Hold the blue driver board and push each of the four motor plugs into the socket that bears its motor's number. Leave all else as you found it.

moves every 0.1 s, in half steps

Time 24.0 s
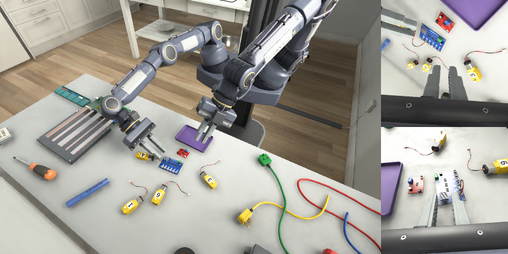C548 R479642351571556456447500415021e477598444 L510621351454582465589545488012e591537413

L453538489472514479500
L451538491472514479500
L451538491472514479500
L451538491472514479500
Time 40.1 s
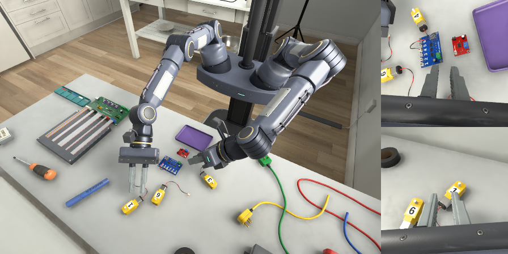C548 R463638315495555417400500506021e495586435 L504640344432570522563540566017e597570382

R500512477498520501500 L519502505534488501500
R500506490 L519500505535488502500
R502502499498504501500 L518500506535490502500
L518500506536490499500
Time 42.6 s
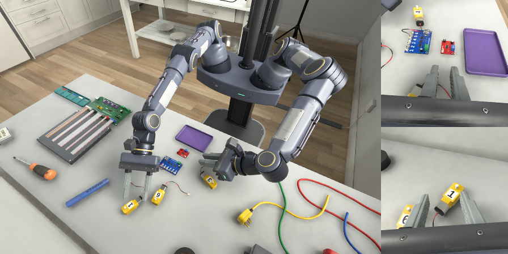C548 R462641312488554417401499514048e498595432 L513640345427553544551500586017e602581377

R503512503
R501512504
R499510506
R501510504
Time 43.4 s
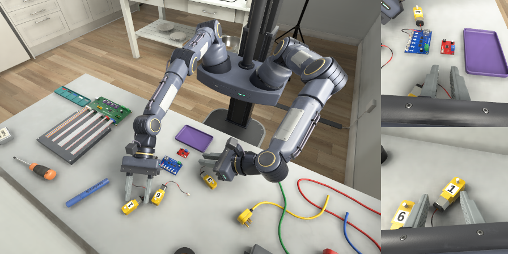C548 R462645311488554417401499514048e498599432 L513640345427553544551500586017e602581377

hold
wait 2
R502496506499500498497
hold
R501498504500500500500
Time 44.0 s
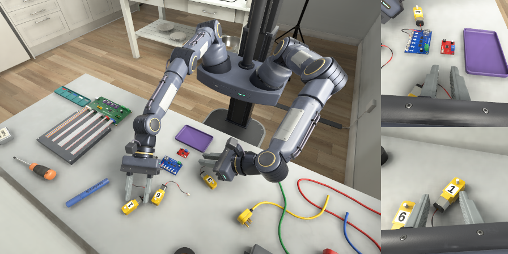C548 R462645312488554417401500514045e498598432 L513640345427553544551500586017e602581377

R501500504501500502497
hold
R501496504500500500497
hold
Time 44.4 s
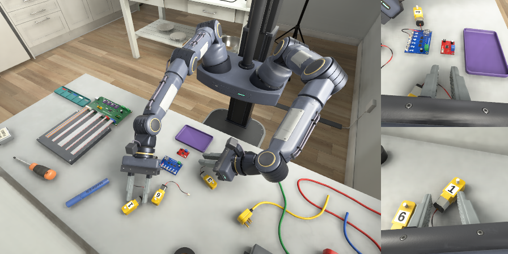C548 R462645311488555417401500514039e498599432 L513640345427553544551500586017e602581377

R499498506499500498497
hold
R501498504500500500497
hold
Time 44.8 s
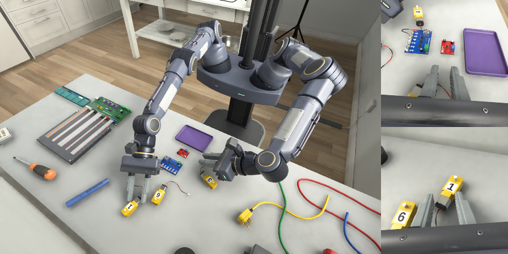C548 R462645311488554417401500514033e498599432 L513640346427553544551500586017e602581377

R502498506500500500497
hold
R501496504498500501497
hold
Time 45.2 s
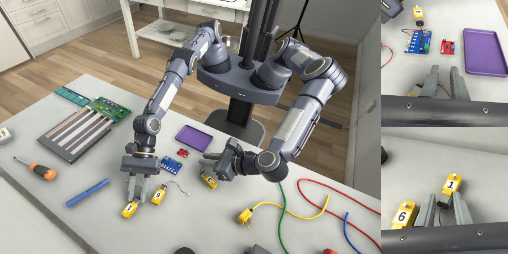C548 R462645312488554417401500514027e498598432 L513640346427553544551500586017e602581377

R501498504500500500497
hold
R499498506500500500497
hold
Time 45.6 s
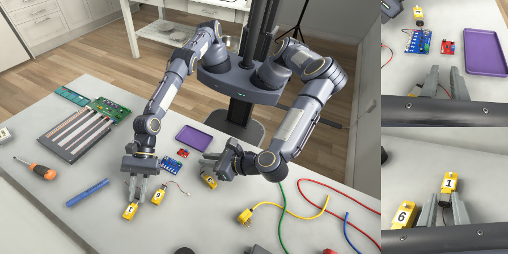C548 R462645311488554417401500514021e498598432 L513640345427553544551500586017e602581377

R501498504500500500497
hold
hold
hold
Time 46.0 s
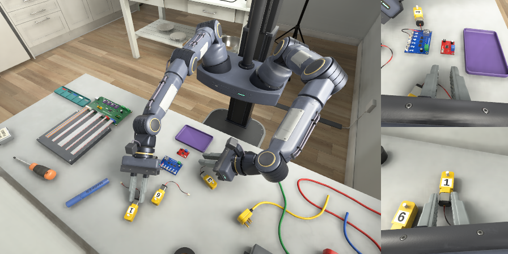C548 R462645311488555417401500514020e498599432 L513640345427553544551500586017e602581377

hold
hold
hold
hold
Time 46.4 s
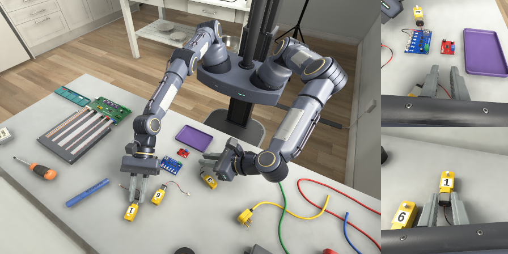C548 R462645311488554417401500514020e498599432 L513640345427553544551500586017e602581377

hold
hold
hold
hold
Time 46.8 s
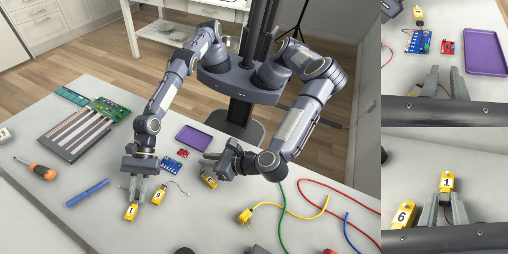C548 R462645311488554417401500514020e498599432 L513640345427553544551500586017e602581377

hold
R505498516
R511498530
R516496539
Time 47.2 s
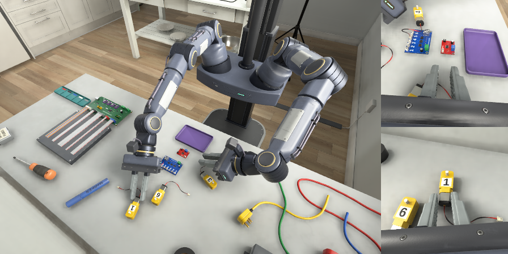C548 R462645313488554417401500514020e498591433 L513641345427553544551500586017e602581377

R518498542
R518498542
R516498539
R511498530
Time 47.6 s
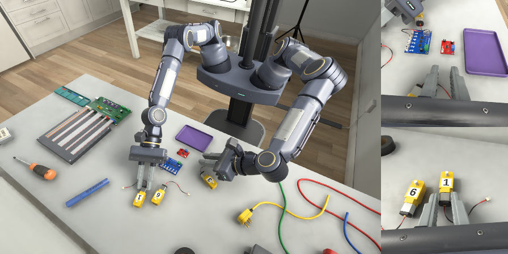C548 R467645322488554417401500514020e494578439 L513640346427553544551500586017e602581377

R509498521
R506498513500500500497
R502498506500500500496
R498498504500500500508
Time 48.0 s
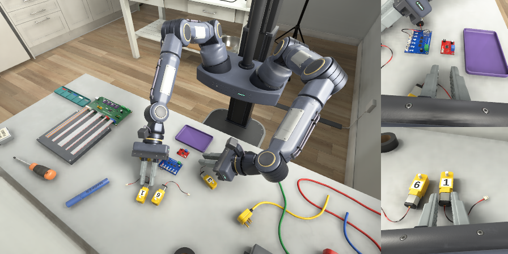C548 R468645325488554417401499514020e492575440 L513640346427553544551500586017e602581377

R500498503
hold
hold
hold
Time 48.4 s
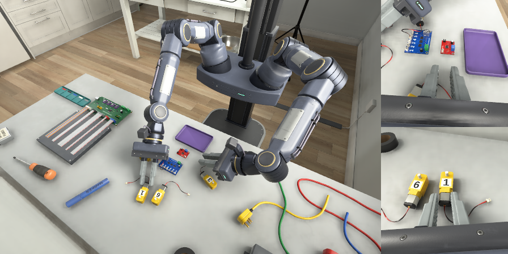C548 R468645325488554417401499514020e492575441 L513640346427553544551500586017e602581377

hold
hold
hold
R500498500
hold
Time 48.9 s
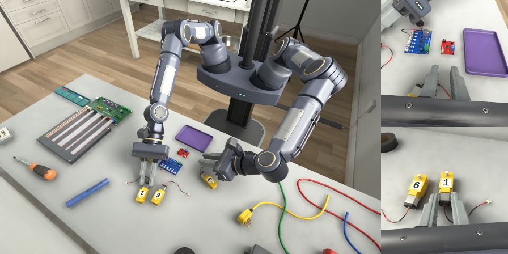C548 R468645324488554417401499514020e492575440 L513640346427553544551500586017e602581377

hold
hold
hold
R500498503500500500510
R500498503500500500506
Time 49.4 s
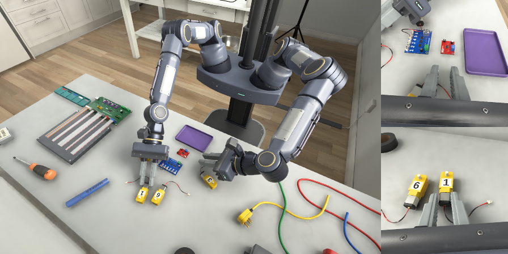C548 R468645324488554417401499514020e492575440 L513640345427553544551500586017e602581377

hold
hold
hold
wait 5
R502494506
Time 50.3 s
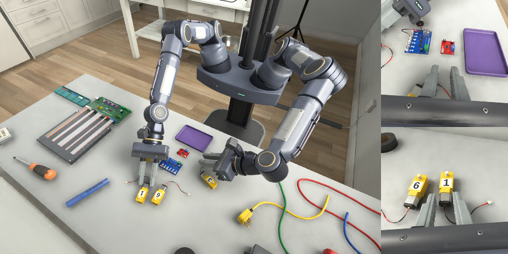C548 R468645324488554417401499514026e492575440 L513640346427553544551500586017e602581377

R503488513
R509480521504500499500
R518474532510500500500
R538476541516500497500
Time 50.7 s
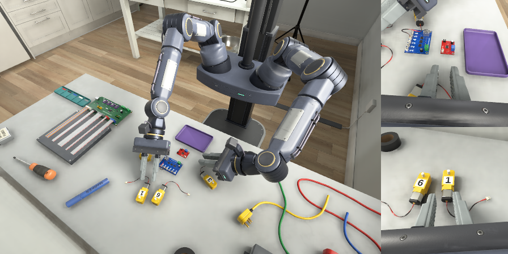C548 R470642328488557419401499514026e495569442 L513640345427553544551500586017e602581377

R550486549525502495500
R554494551527502496500
R551498546525502495500
R537502539520502496500
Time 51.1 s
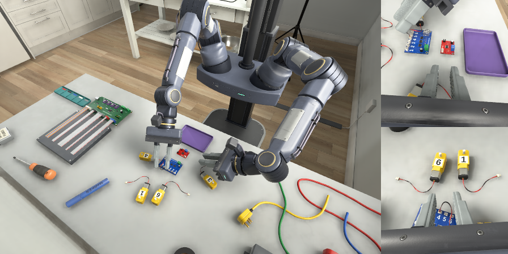C548 R479640337489569429401500515026e510558443 L513640345427553544552500586017e602581377

R525504531516500497500
R515506521512500498500
hold
hold
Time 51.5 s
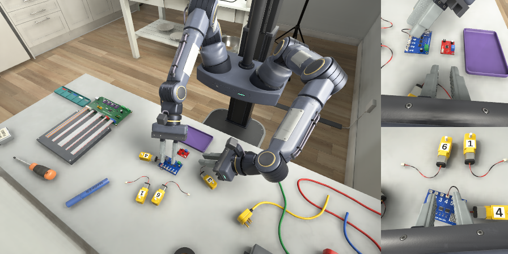C548 R484641342490576436401500515026e516556443 L513640345427553544551500586017e602581377

R501498502
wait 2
R500500503500500500489
R500502503
R501504502
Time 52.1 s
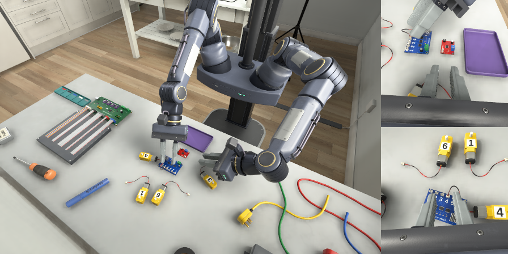C548 R484641342490576436401500515026e516556442 L513640345427553544551500586017e602581377

R503506503
R501508502
R500510503
R498512501
